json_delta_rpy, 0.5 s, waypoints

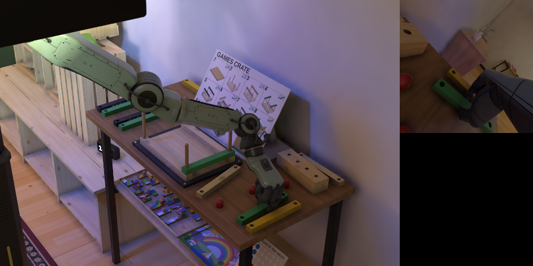R 617 -430 20, -17 -1 -99, 3 -100 0, 9, tips 19 36 148, 21 75 150, 8 53 81, -13 49 72. Base. Camera -540 -1614 1289, 51 68 -52, 80 -60 0

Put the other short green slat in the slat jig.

{"arm": {"position": {"x": 1.1, "y": 4.5, "z": 43.2}, "rotation": {"roll": 0.3, "pitch": 0.2, "yaw": 5.2}, "grip": 0.00, "thumb": {"thumb_x": 2.3, "thumb_y": 21.5, "thumb_z": -6.9}, "index": {"index_x": 3.3, "index_y": -21.0, "index_z": -8.0}, "middle": {"middle_x": 0.0, "middle_y": 1.0, "middle_z": -4.9}, "ring": {"ring_x": 0.0, "ring_y": 1.0, "ring_z": -3.0}}, "base": {"forward": -0.1, "left": 0.0, "turn_left": 0.0}}
